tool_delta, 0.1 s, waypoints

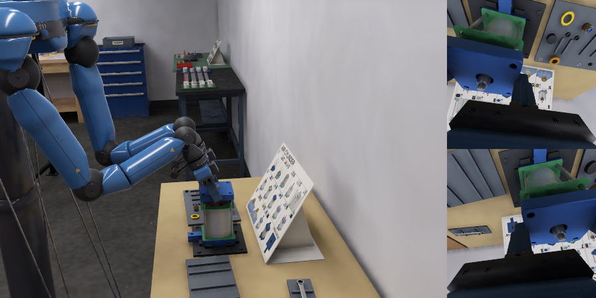R -43 648 1422, 41 91 1, -9 3 100, 0. L -54 647 1549, 41 91 6, -12 -2 99, 0. Base. Camera 843, -1 32 95, 100 3 0

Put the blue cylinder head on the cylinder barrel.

R500510498496500500501 L501492499503500500501 B500500500
